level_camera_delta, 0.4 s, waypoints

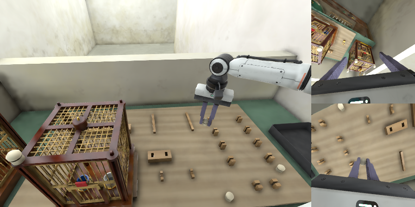R 216 443 457, 0 100 1, -91 0 40, 22. L -461 158 -3, -36 87 35, -70 0 -71, 128. Base. Head -25 37. Camera 588, 0 60 80, 100 0 0

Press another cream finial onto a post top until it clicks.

R480483501500500500478 L500500500
